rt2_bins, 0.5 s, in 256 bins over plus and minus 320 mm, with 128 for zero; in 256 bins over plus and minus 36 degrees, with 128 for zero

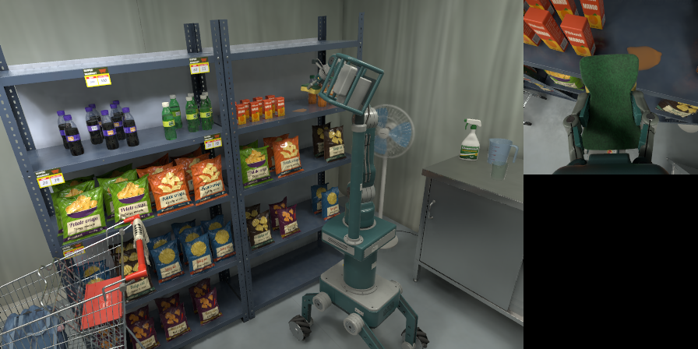R 428 -88 1472, 76 11 -64, 14 -99 0, 42. Base. Camera -872 1312 1782, 72 -57 -39, -64 -77 -6

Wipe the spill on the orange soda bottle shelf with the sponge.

0 154 126 109 126 144 125 108 128 128 128
